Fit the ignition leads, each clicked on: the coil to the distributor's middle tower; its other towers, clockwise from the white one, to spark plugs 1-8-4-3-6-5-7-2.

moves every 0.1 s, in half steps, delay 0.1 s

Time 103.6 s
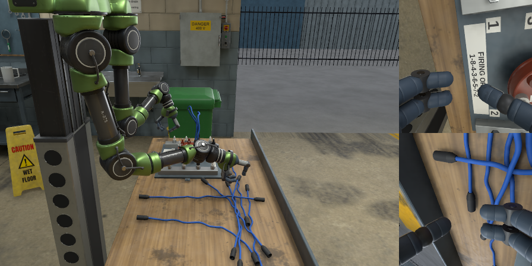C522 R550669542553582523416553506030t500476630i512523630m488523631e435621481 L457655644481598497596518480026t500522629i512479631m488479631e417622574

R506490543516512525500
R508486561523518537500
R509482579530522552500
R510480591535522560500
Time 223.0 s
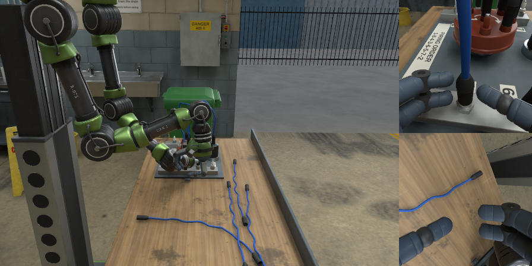C522 R491636490450587505419452534027t500478630i512521630m488521631e422600476 L485672588488543589599508510025t500521628i512479631m488479630e412602576

L498488497
L500472493
L502448477
L506424456
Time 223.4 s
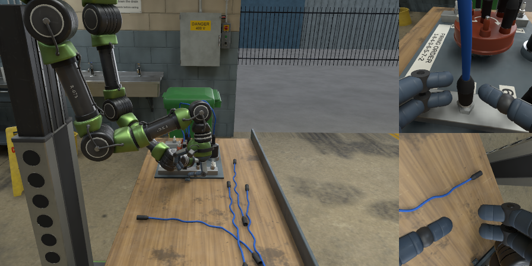C522 R491636490450587505419452534027t500478630i512521630m488521631e422600476 L485670588488543589599508510026t500522630i512479631m488479630e411602576

R503500508502500499500 L502398442500498496500
R511502521504498495500 L496374444501492490500
R526504545508498490500 L476358470499482479500
R540506567511496484500 L455350507498472471500
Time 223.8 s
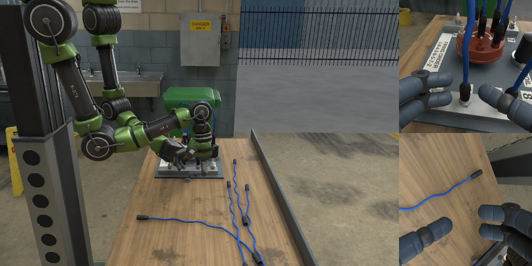C522 R492636491451587506419452534027t500478630i512521630m488521631e423600476 L486655579488544589599505511026t500522630i512479631m488479630e409602577

R557506592515496479500 L432354542496464463500
R568508613517494475500 L416362566493458462500
R577510627521494473500 L410372582491454463500
R581514633522494472500 L412382597490448466500
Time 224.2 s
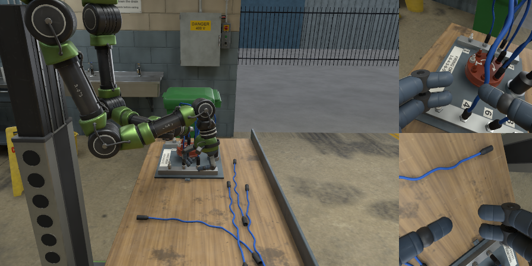C522 R501637505460591511413459528027t500478630i512521630m488521631e427598479 L476630583481550585595487529026t500522630i512479631m488479630e401602583

R584514634524494471500 L417396613489444471500
R584514634526494470500 L424408628488440477500
R584512634526496470500 L428424634488442481500
R583510632525496468500 L432438637489444486500
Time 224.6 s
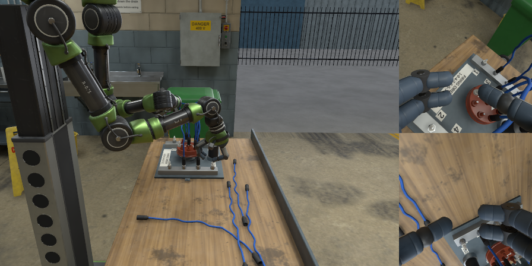C522 R516640529474594522407470519027t500478630i512521630m488521631e435595486 L462612601467561572578475558026t500522630i512479631m488479630e391601587

R583510632525496468500 L435452633490448487500
R579516630525496468500 L435462630492452491500
R563538609521496473500 L433468627495454492500
R537570571 L428472626496456493500
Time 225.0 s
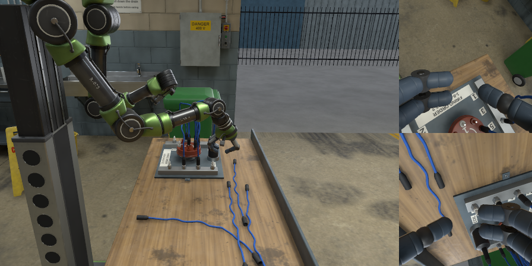C522 R531642552490593535402484513027t500478630i512521630m488521631e443590494 L451603623452570553553475581026t500522630i512479631m488479630e388601582

R514584534506500491500 L423474621496456490500
R500576512 L416476619496458490500
R497552502 L411474617498456489500
R497526499 L405474616497454488500
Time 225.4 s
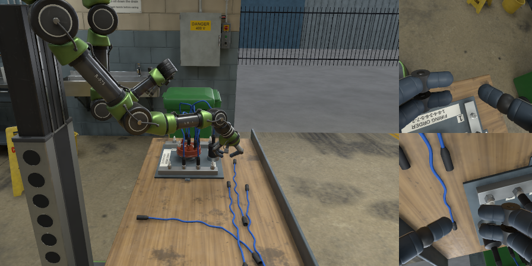C522 R536655562496592540401491512027t500478630i512521630m488521631e447586498 L438598644444574536529477593026t500522630i512479631m488479630e394602578

L402472618497452488500
L396470620498452485500
L391462624497450483500
L386456628496450482500
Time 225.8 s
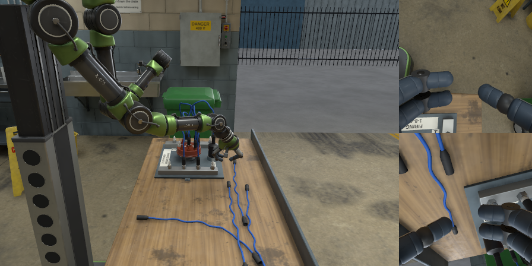C522 R536658563497591540401491512027t500478630i512521630m488521631e448586499 L422594663442579518500478598026t500522630i512479631m488479630e405602585

L385446629494452480500
L385438629496454479500
L389432628495458477500
L389428628496460479500
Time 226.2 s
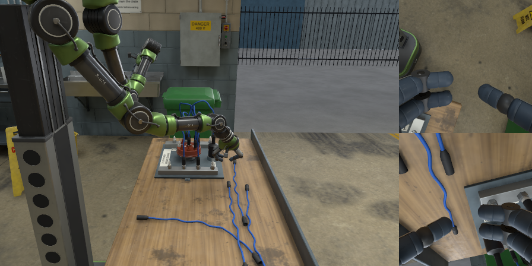C522 R536658563497591540401491512027t500478630i512521630m488521631e447586499 L404586685449586499470484594026t500522630i512479631m488479630e413598609

L391428627494462480500
R498498497 L388430627494464480500
L389432624496466479500
L388432622497466480500
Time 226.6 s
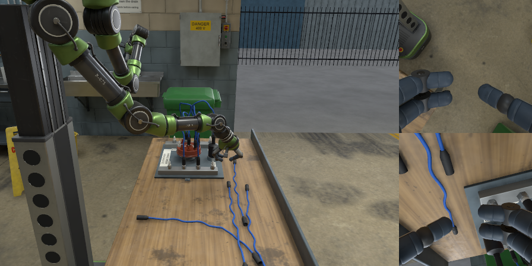C522 R536658563497591540401491512027t500478630i512521630m488521631e447586498 L386575707463591485448493585026t500522630i512479631m488479630e409584638

L391434616497466480500
L395438608496466482500
L408446591496468482500
L422456572497470483500
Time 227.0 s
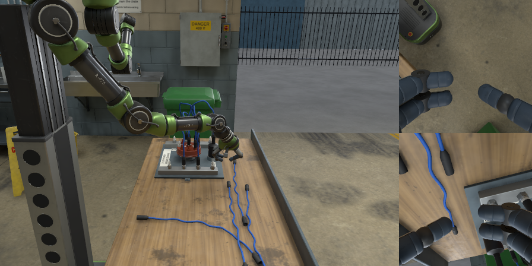C522 R536658563497591540401491512027t500478630i512521630m488521631e447586498 L369564727478594475431503573026t500522630i512479631m488479630e397562659

L440466552499476487500
L457476536499482491500
L473484521501488494500
L485492510501494497500
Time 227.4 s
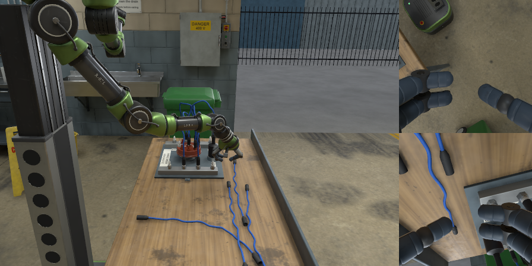C522 R536658563497591540401491512027t500478630i512521630m488521631e448586498 L358558738490595470422511561026t500522630i512479631m488479630e389543668

hold
L496498498
hold
hold
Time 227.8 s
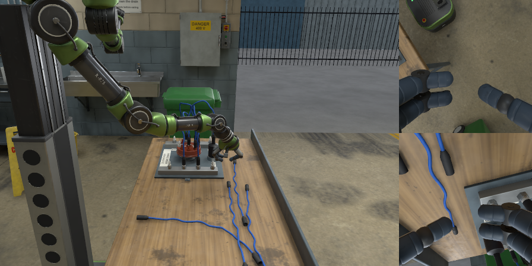C522 R536658563497591540401491512027t500478630i512521630m488521631e448586498 L357557740492595470420512559026t500522630i512479631m488479630e387540669

hold
hold
R498496497 L497498495
hold
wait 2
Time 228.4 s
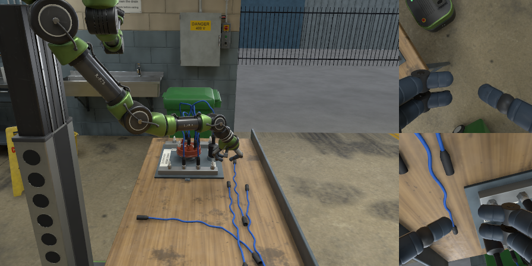C522 R536658562497591540401491512027t500478630i512521630m488521631e447586498 L356557739492595470420512559026t500522630i512479631m488479630e387540669

hold
B502505500
B505514500
B509525499
B512534499
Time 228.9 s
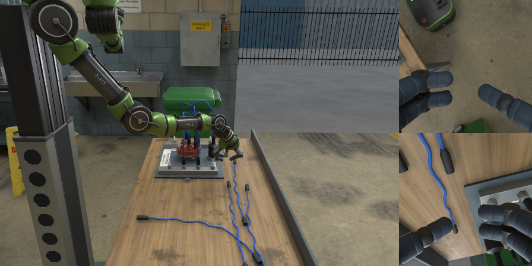C522 R536658564497591541401491512027t500478630i512521630m488521631e448586501 L357556740492595471420512559026t500522630i512479631m488479630e388540671

B515541499
B517547499
B519550499
B519551499
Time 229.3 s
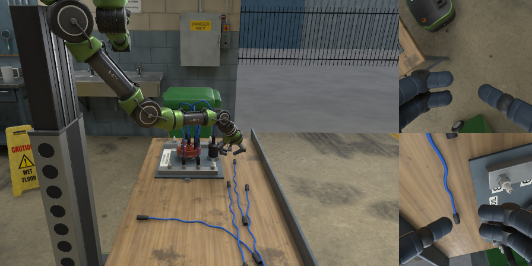C522 R542658581497591540401491512027t500478630i512521630m488521631e454586517 L364557758492595470420512559026t500522630i512479631m488479630e395540688

B518549499
B516545499
B514539499
B512532499
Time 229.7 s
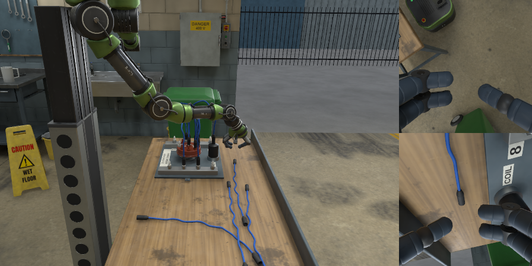C522 R551658601497592540401491512027t500478630i512521630m488521631e462586537 L373557779492595470421512560026t500522630i512479631m488479630e403540708

L495496492 B509523500
B505513500
hold
hold
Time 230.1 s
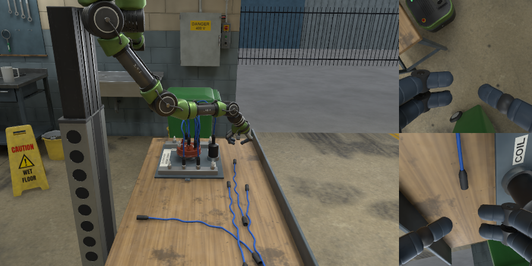C522 R555658612497592540401491513027t500478630i512521630m488521631e465586547 L377557790492595470421512560026t500522630i512479631m488479630e407541718

hold
hold
hold
hold
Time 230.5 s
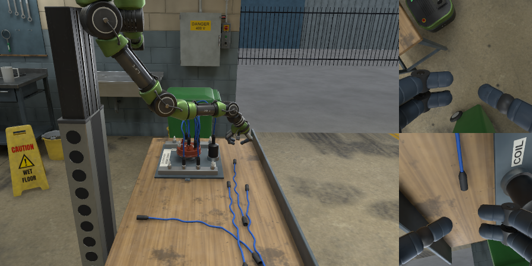C522 R554658610497591541401491513027t500478630i512521630m488521631e465586547 L376556788492595470421512560026t500522630i512479631m488479630e407540718

hold
hold
R496498493
hold
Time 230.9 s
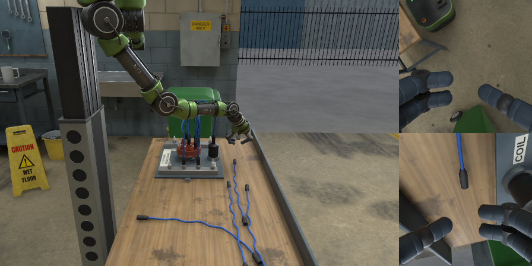C522 R555658611497592540401491513027t500478630i512521630m488521631e466586547 L377557790492595470421512560026t500522630i512479631m488479630e407540719

hold
hold
hold
R497506499e501506502 L499508498e501506502
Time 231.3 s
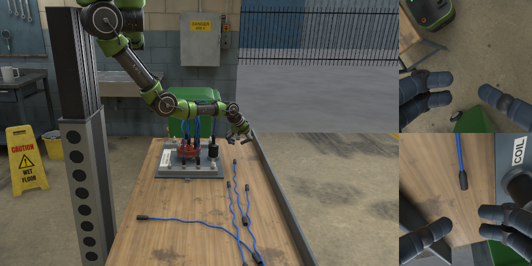C522 R554658611497591540401491513027t500478630i512521630m488521631e466586547 L376557789492595470421512560026t500522630i512479631m488479630e407540719

R498522497e501522502 L498522497e501520502
R498542497e501538502 L497540495e500538500
R498556497e505546504 L497556495e500552500
R499560498e505548504 L498560497e500554500
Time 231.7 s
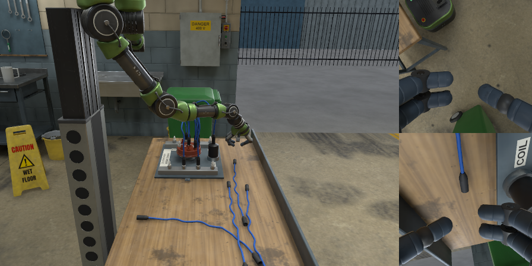C522 R554662611497591540401491513027t500478630i512521630m488521631e466589547 L376560789492595470421512560026t500522630i512479631m488479630e407544718

R497556499e502550503 L498558497e500552500
R497552499e502550503 L496552498e501550502
R496548498e501550502 L496548498e501548502
R498542497e500550500 L496542498e499544503
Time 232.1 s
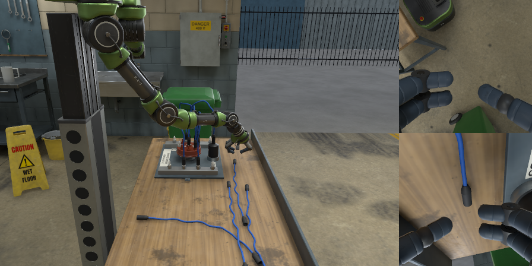C522 R554672611497591540401491513027t500478630i512521630m488521631e466598548 L377571789492595470421512560026t500522630i512479631m488479630e407553718

R498528497e498546501 L498528497e500534504
hold
R499502498
hold
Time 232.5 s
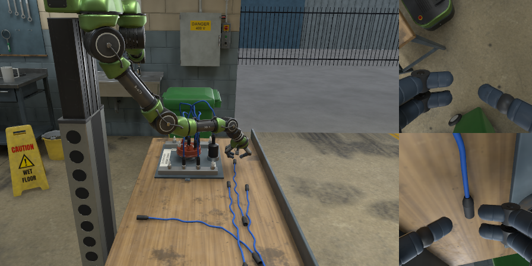C522 R554678611497591540401491513027t500478630i512521630m488521631e465606547 L376577789492595470421512560026t500522630i512479631m488479630e407560719

hold
hold
R497512511500500496500t500498500i500502500m500502500
R496528524498498489500
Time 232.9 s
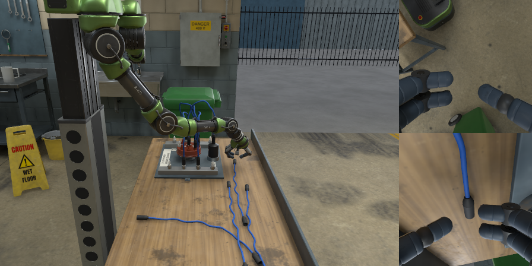C522 R554678611497591540401491513027t500478630i512521630m488521631e466606547 L376577789492595470421512560026t500522630i512479631m488479630e407560719

R495540534497498488500
R495542534497498488500
R496538528498498489500
R497536521
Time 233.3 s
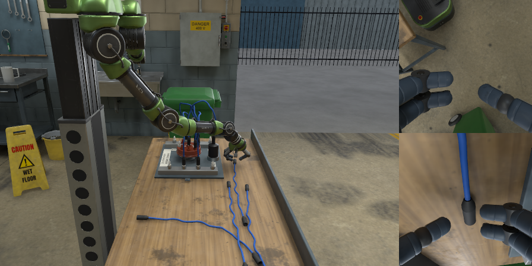C522 R554685616503592539401498512030t500476630i512523630m488523631e467604551 L376577789492595470421512560026t500522630i512479631m488479630e407560719

R498534515
R499528510
R499518506
hold
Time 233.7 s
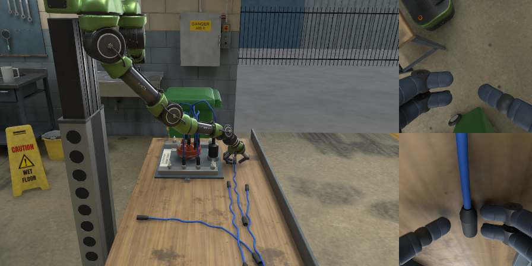C522 R554690619504592539401500511030t500476630i512523630m488523631e470600555 L376577789492595470421512560026t500522630i512479631m488479630e407560719

hold
Ri500501502
hold
Rt500504500i500498502m500496500
Rt500505500i500497502m500495500
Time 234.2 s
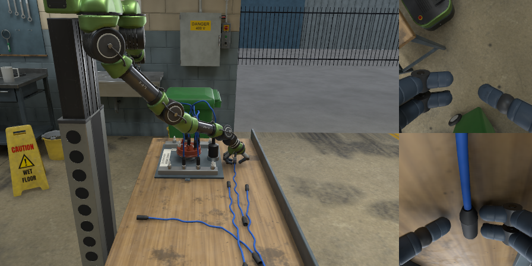C522 R554691620504592539401500511030t500476630i512522629m488523631e472598556 L376577789492595470421512560026t500522630i512479631m488479630e407560719

Rt500505500m500495500
R497502495t500505500i500496502m500495500
Rt500505500i500496501m500495500
Rt500505500i500496501m500495500
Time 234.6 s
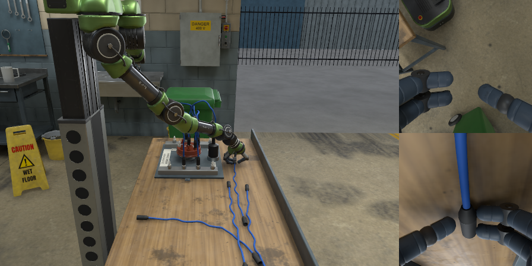C522 R554691620504592539401500511019t500482630i512519629m488517631e472598556 L376577789492595470421512560026t500522630i512479631m488479630e407560719

Rt500505500i500496501m500495500
Rt500501500i500496501m500495500
Rt500508494i500495498m500494496
Rt500517487i500489495m500487492
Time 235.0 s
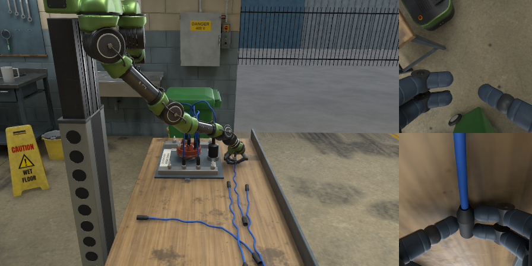C522 R554691620504592539401500511013t500485630i512516630m488514631e472599556 L376577789492595470421512560026t500522630i512479631m488479630e407560719

Rt500523481i500484491m500482488
Rt500521484
Rt500519487i500483491m500481488
Rt500517489i500482490m500481487
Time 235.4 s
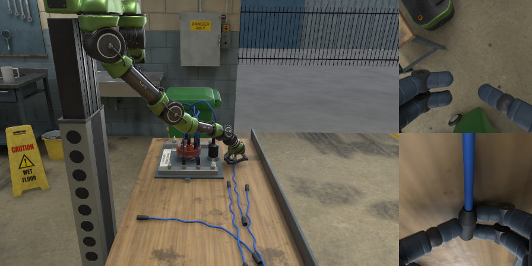C522 R554691620504592539401500511009t500489625i512517629m488514631e472598556 L376577789492595470421512560026t500522630i512479631m488479630e407560719

R497500495t500517490
R498492497
R500480496
R500460496t500515491
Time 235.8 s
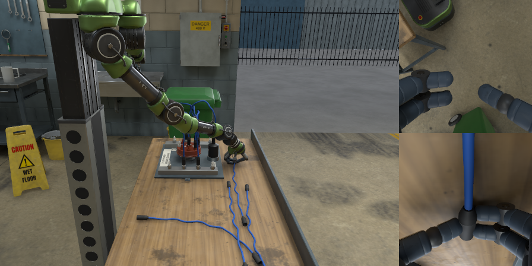C522 R554690620504592538401500511010t500489626i512517630m488514631e471599556 L376577789492595470421512560026t500522630i512479631m488479630e407560719

R499436494t500512495i500485492m500484490
R502410480496500498500t500510496i500486492m500485490
R506386461492498498500
R506370435486494497500t500513494i500486492
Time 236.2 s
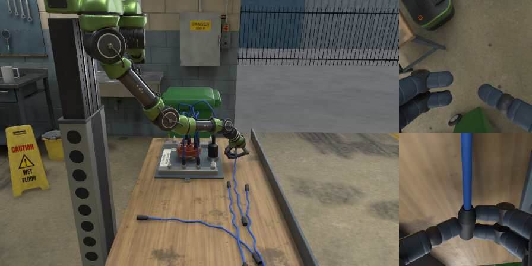C522 R555679618505593538401501511010t500488627i512516630m488514631e466604552 L376577789492595470421512560026t500522630i512479631m488479630e407560719

R502364416483490499500t500515491i500484490m500483488
R486364402482484497500t500517489i500483489m500481487
R472368395480482498500t500518488i500482488m500480486
R445382393475478494500t500517489
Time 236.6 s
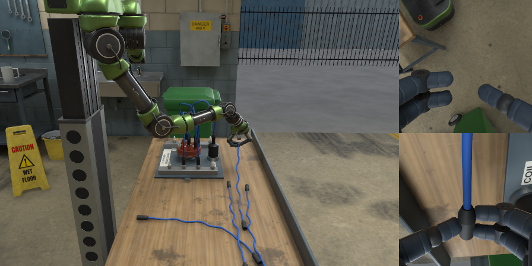C522 R555656604505596529400504505010t500488627i512516630m488514631e461609545 L377577789492595470421512560026t500522630i512479631m488479630e407560719

R422398393471474492500
R391428398463474486500
R371456404457474480500
R353488412450476472500
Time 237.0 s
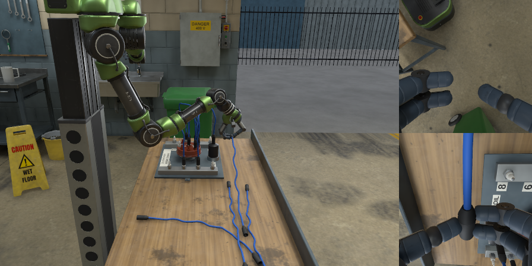C522 R541640586508599512401510489010t500488627i512516630m488514631e451615538 L376577789492595470421512560026t500522630i512479631m488479630e407560719

R345508422446476466500
R337516435446474463500t500517491i500481488m500480485
R333512449450470465500
R330508462460468473500
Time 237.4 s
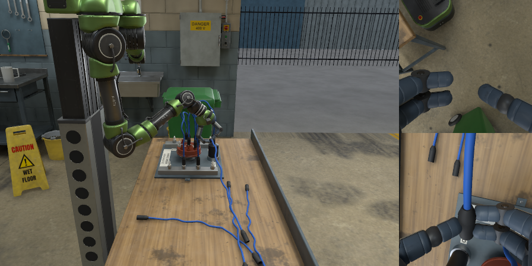C522 R515640572529595485407523470010t500488627i512516630m488514631e425622525 L376577789492595470421512560026t500522630i512479631m488479630e407560719

R329506475469466481500
R328508482477466493500
R333514489482466502500
R352530505480468506500
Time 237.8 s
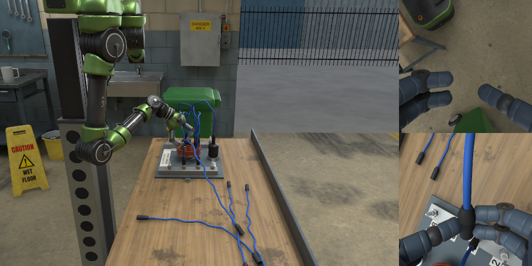C522 R486641568543587476418525448010t500488627i512516630m488514631e408619501 L376577789492595470421512560026t500522630i512479631m488479630e407560719

R374548529476470503500
R417564575469474496500
R457570619462480488500
R492558653461488482500
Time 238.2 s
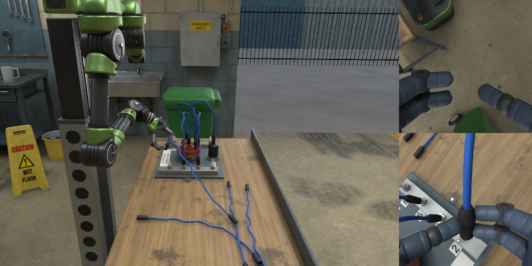C522 R466649574548583471429517432010t500488627i512516630m488514631e416617491 L376577789492595470421512560026t500522630i512479631m488479630e407560719

R510538666464492480500t500516491i500481487m500479484
R521510669467496478500
R526488666468496480500
R528464662470496479500
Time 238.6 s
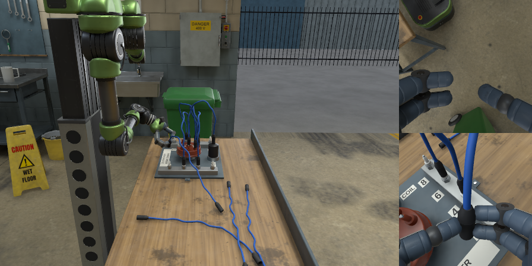C522 R468655603559567455434509426010t500488627i512516630m488514631e420622523 L376577789492595470421512560026t500522630i512479631m488479630e407560719

R528448657471496480500
R531434651471496480500 L500498496
R533434635471498480500
R540474586479498485500
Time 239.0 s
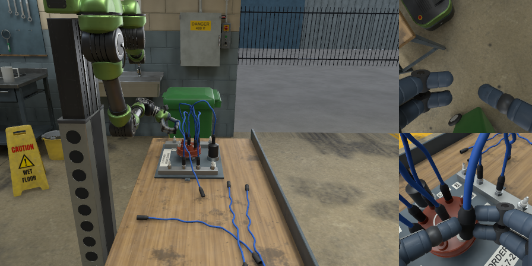C522 R473646630567550445436503424010t500488627i512516630m488514631e421615556 L376577789492595470421512560026t500522630i512479631m488479630e407560719

R545524533487498491500t500516492i500481486
R540556492
R529556479499498498500
R515538483500498500500
